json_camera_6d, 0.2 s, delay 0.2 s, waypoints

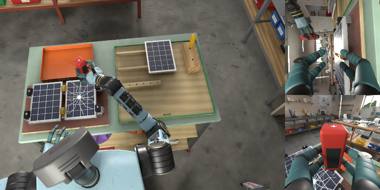R -301 -133 1179, -75 -43 51, 63 -71 33, 34, tips 19 -24 130, 19 26 131, -19 25 131, -19 -25 131. L -402 179 1164, 25 -79 56, -4 57 82, 36, tips 19 26 131, 19 -26 131, -19 -26 131, -19 26 131. Base. Camera 2145, 1 -45 -89
{"right": {"position": [-0.301, -0.133, 1.179], "rotation": [-0.218, -0.562, -0.798, 0.628, -0.707, 0.326], "gripper": 0.034, "thumb": [0.019, -0.024, 0.130], "index": [0.019, 0.026, 0.131], "middle": [-0.019, 0.025, 0.131], "ring": [-0.019, -0.025, 0.131]}, "left": {"position": [-0.402, 0.179, 1.164], "rotation": [0.967, 0.231, -0.111, -0.041, 0.566, 0.824], "gripper": 0.036, "thumb": [0.019, 0.026, 0.131], "index": [0.019, -0.026, 0.131], "middle": [-0.019, -0.026, 0.131], "ring": [-0.019, 0.026, 0.131]}, "base": [0.000, 0.000, 0.000]}

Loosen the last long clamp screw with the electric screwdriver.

{"right": {"position": [-0.255, -0.129, 1.195], "rotation": [-0.213, -0.561, -0.800, 0.640, -0.699, 0.319], "gripper": 0.020, "thumb": [0.019, 0.013, 0.108], "index": [0.019, -0.027, 0.091], "middle": [-0.019, -0.028, 0.091], "ring": [-0.019, 0.027, 0.090]}, "left": {"position": [-0.402, 0.180, 1.163], "rotation": [0.965, 0.235, -0.114, -0.040, 0.564, 0.824], "gripper": 0.036, "thumb": [0.019, 0.026, 0.131], "index": [0.019, -0.026, 0.132], "middle": [-0.019, -0.026, 0.132], "ring": [-0.019, 0.026, 0.132]}, "base": [0.000, 0.000, 0.000]}
